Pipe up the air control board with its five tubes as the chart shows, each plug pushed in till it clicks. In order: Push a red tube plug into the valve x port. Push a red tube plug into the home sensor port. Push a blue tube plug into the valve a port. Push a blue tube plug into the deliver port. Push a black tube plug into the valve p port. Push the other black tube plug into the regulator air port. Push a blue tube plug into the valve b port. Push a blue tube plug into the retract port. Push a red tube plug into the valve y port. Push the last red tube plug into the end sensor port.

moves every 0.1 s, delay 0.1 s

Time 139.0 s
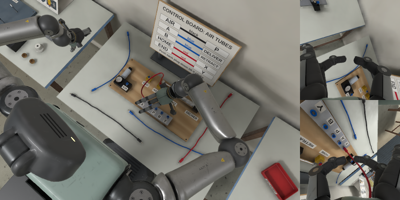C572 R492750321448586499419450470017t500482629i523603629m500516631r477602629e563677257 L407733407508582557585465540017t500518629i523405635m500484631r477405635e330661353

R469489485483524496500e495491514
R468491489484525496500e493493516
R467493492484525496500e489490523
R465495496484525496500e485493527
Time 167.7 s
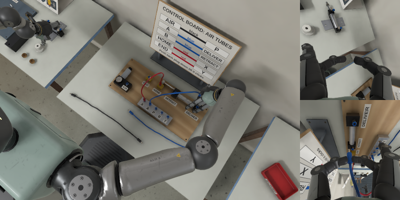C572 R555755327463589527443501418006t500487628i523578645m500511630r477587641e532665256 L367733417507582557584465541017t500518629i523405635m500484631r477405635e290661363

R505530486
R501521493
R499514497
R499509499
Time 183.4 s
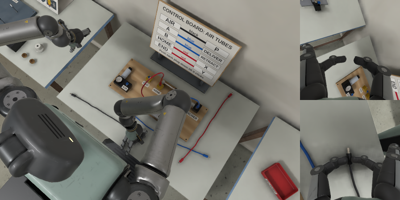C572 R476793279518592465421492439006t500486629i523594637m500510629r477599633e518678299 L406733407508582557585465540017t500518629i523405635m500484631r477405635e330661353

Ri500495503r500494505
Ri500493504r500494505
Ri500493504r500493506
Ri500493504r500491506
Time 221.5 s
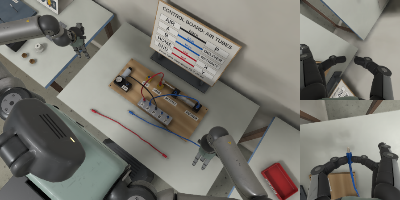C572 R563764264512599503434510426006t500486629i523579645m500510631r477588641e570659199 L407732406508582556504443582018t500519629i523400631m500484630r477398629e330660354

R481467517525508514500t500514491i500499500m500479486
R470479519524508514500t500515490m500478484r500498501
R463489521523507515500r500496502
R461497523523507517500
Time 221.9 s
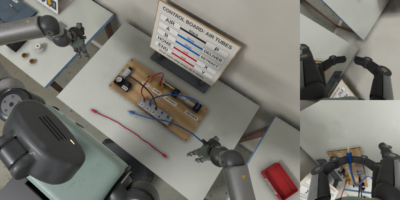C572 R554754272497594534424520438006t500487629i523578645m500510631r477587641e561662176 L407732406507582556504443582018t500519629i523400631m500484630r477398629e331660354

R462502524523507519500r500496502
R463504526523506519500r500496502
R464505529523505520500
R465507531522504521500
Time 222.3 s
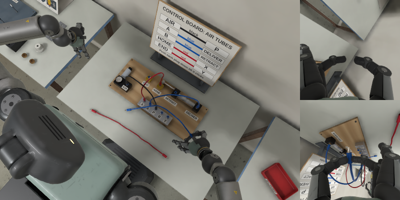C572 R537753285479574564414516452006t500487629i523578645m500510631r477583643e558665173 L407732406507582556504443582018t500519629i523400631m500484630r477398629e331660354

R466508533521503521500r500497501e517516534
R465509535520503521500e518528542
R463510536516502517500
R461511538510501510500r500498501
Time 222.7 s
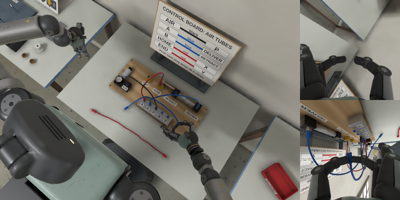C572 R523756301464543583408502460006t500487629i523578645m500510631r477579645e565674189 L407733406507582556504443582018t500519629i523400631m500484630r477398629e331660354

R463512536
R470514529501500501500
R479517519
R488520509t500514490m500479486
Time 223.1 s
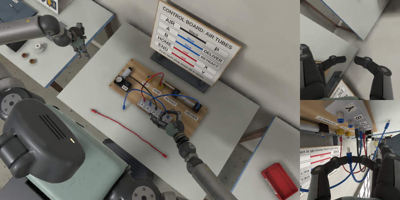C572 R508762316462535586408499460006t500487629i523578645m500510631r477578645e567686206 L407733407507582556504443582018t500519629i523400631m500484630r477398629e330660354

R495517503t500510493i500498501m500485491r500498501
R499513500t500507495m500489494
R500507498i500499501r500499500
R500503498
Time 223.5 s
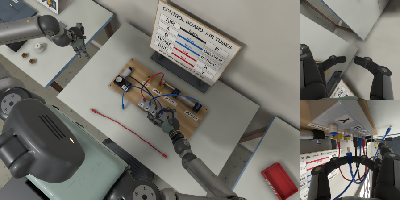C572 R507768317462535586408499460006t500487629i523576646m500510631r477576646e566690209 L407732406507582556504443582018t500519629i523400631m500484630r477398629e330660354

Ri500501500r500501499
hold
R499499499
hold
hold
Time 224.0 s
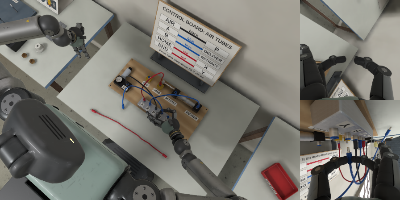C572 R507768317462535586408499460006t500486629i523577646m500510631r477577645e566691209 L407733406507582556504443582018t500519629i523400631m500484630r477398629e330660354

hold
R500504499500500504500e500502506
R500508499500500506500
R500508500500500504500
R500506500
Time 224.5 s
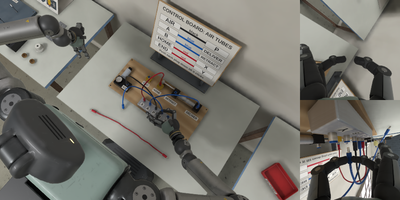C572 R507770317460534586408494460006t500486629i523577646m500510631r477577645e566692211 L407733406507582556504443582018t500519629i523400631m500484630r477398629e330660354

R500505499
R500504499
R500504499
R500504499
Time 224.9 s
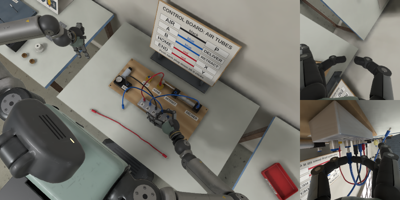C572 R507773317460533586409493460006t500486629i523577646m500510631r477577645e565694212 L407732406508582556504443582018t500519629i523400631m500484630r477398629e330660354

R500504499
Rt500509495i500500499m500487493r500501500
Rt500511494m500485491
R500502498t500512493m500483489
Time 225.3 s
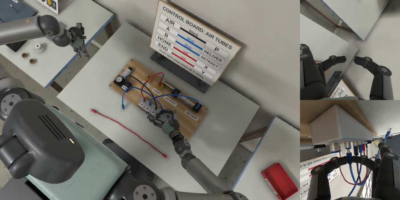C572 R507773317460533586409493460006t500486629i523577645m500510631r477578645e565694212 L407732406508582556504443582018t500519629i523400631m500484630r477398629e331660354

Rt500514491m500480486
R500505497t500515489i500501500m500478484
R500507497
R500509497t500515490
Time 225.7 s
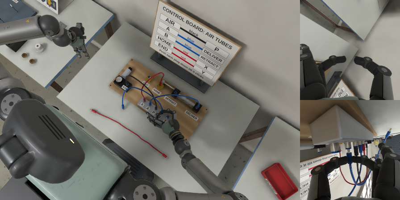C572 R507774317460533586409494460006t500487629i523578645m500510631r477578645e565694212 L407733406508582556504443582018t500519629i523400631m500484630r477398629e331660354

R500509497
R500511497
R500512497
R500511497
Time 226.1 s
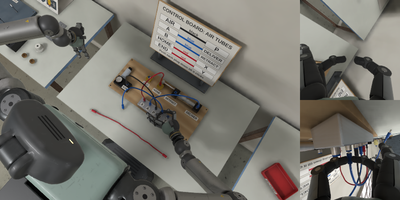C572 R507775317460532586409494460006t500487629i523578645m500510630r477578645e564696213 L407732406508582556504443582018t500519629i523400631m500484630r477398629e331660354

hold
hold
R500505497
R499503497
R499501497
